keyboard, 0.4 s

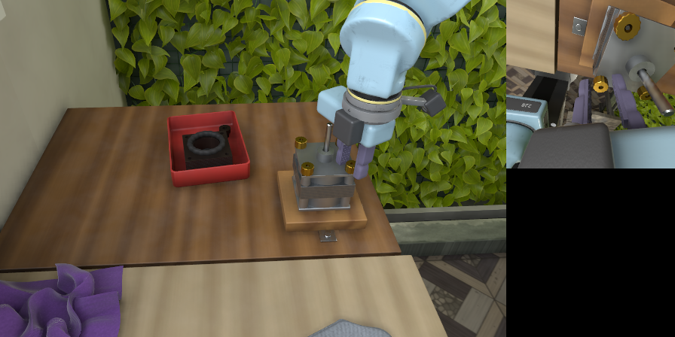R 145 358 442, 0 100 -1, -51 1 86, 26. Camera 463, 0 63 77, 100 -1 0

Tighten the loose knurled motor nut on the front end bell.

> d5 w8 q50
